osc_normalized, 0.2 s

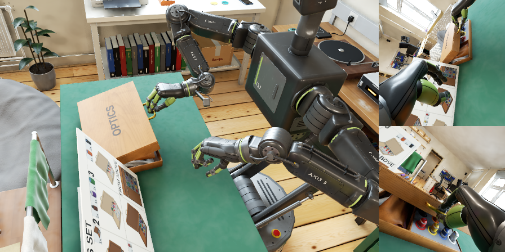R 474 -117 901, 66 1 -75, 75 -1 66, 0, tips 14 39 124, 21 50 126, 6 49 124, -10 43 56, -22 42 51. L 408 243 985, 37 0 -93, -52 83 -21, 21, tips 15 -29 125, 24 -64 125, 6 -65 125, -10 -40 66, -22 -39 60. Base. Camera 650 708 1635, -27 -67 -69, -95 30 8

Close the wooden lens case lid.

[-0.037, -0.001, -0.121, -0.006, -0.053, 0.005, 1.00, 0.000, 0.000, 0.000, 0.000, 0.000, 0.000, -0.004, -0.013, -0.013, 0.000, 0.000, 0.000, 0.000, 0.000, 0.000, -0.001, -0.002, 0.001, 0.000, 0.000, 0.000, 0.57, 0.000, 0.000, 0.000, 0.000, 0.000, 0.000, 0.000, 0.000, 0.000, 0.000, 0.000, 0.000, 0.000, 0.000, 0.000, 0.000, 0.000, 0.000]
